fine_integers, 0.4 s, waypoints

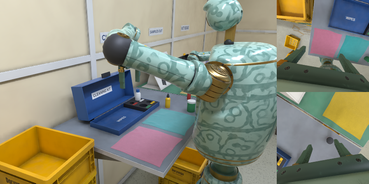R 391 -539 135, 25 -23 -94, -69 -72 0, 73. L 413 166 311, 0 0 -100, 0 -100 0, 110. Base. Camera -111 943 587, 50 -80 -32, -85 -53 0
39111,-53894,13522,27593,-11149,4869,7260,41266,16561,31098,31403,35,-21,11000,0,0,0

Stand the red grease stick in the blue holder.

37056,-55666,13329,27555,-11180,4779,7260,41299,16582,31121,31409,35,-8,11000,-53,-10,3
